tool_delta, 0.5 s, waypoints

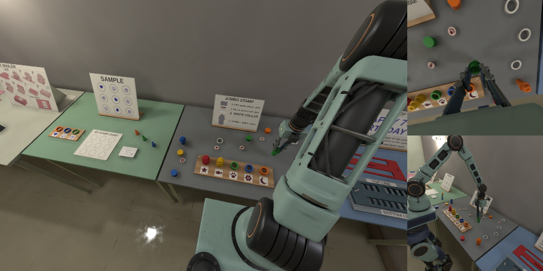R 398 660 394, 1 100 1, 98 -1 -19, 25. Base. Camera 772, 0 81 58, 100 0 0

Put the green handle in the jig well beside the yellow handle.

R421342489501499500475 B500500500
